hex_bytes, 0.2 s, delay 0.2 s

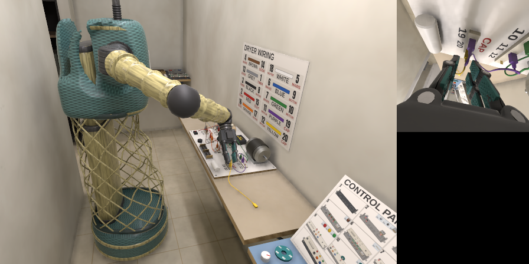R 185 667 1051, 15 72 -67, 98 0 22, 26. Base. Camera 1589, 2 45 90, 100 -3 0

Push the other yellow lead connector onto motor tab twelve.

6B98297FA9F4918AC5C47800800800
